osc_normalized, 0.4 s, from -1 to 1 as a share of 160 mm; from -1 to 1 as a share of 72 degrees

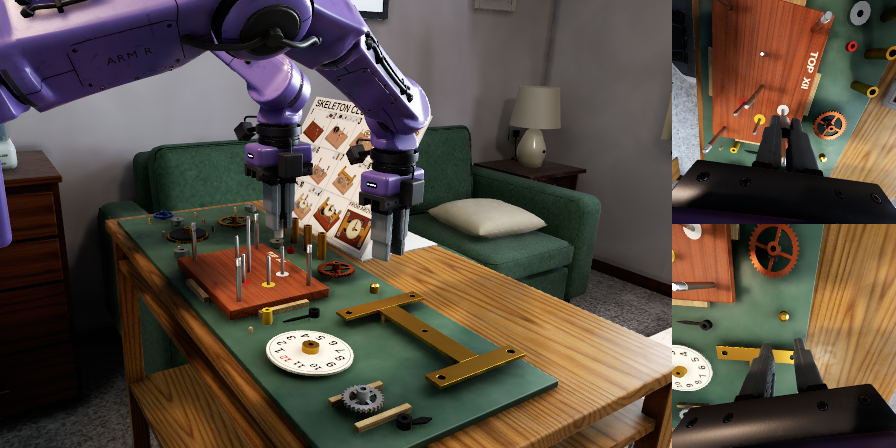R 620 -177 887, 0 0 -100, 97 26 0, 26. L 503 -41 912, 0 0 -100, 100 4 0, 12. Base. Camera 109 -820 1179, 52 80 -30, 84 -54 3

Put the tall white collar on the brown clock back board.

[0.000, 0.000, 0.000, 0.000, 0.000, 0.000, 0.44, -0.001, -0.024, -0.016, -0.001, -0.001, -0.010, 1.00, 0.000, 0.000, 0.000]
